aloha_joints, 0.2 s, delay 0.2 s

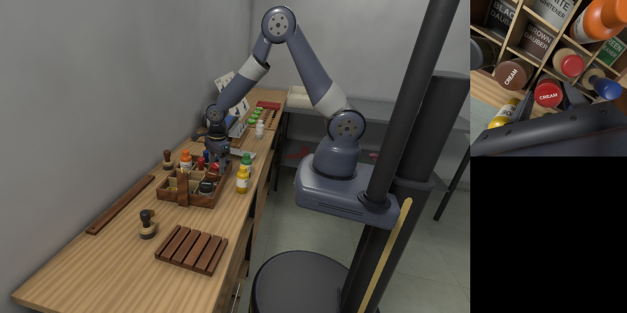R joints -8 47 95 0 38 -48, 482 63 64, -1 0 -100, 84 -55 0, 62. Torso joints 544. Base. Camera 121 884 564, 29 -84 -45, -93 -35 5
[-0.148, 0.814, 1.666, 0.001, 0.666, -0.843, 0.56, 0.544, 0.000, 0.000, 0.000]

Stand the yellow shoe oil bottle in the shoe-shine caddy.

[-0.152, 0.751, 1.678, 0.000, 0.717, -0.838, 0.41, 0.544, 0.000, 0.000, 0.000]
